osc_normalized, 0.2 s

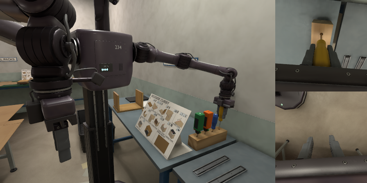R 443 -292 365, 0 0 -100, 100 -1 0, 36. L 413 642 171, -1 -6 -100, 97 -22 0, 27. Base. Camera 747 -327 556, -76 60 -24, 62 78 0

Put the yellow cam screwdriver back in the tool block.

[0.000, 0.000, 0.000, 0.000, 0.000, 0.000, 0.35, 0.001, 0.001, -0.106, 0.000, 0.000, 0.000, 1.00, 0.000, 0.000, 0.000]
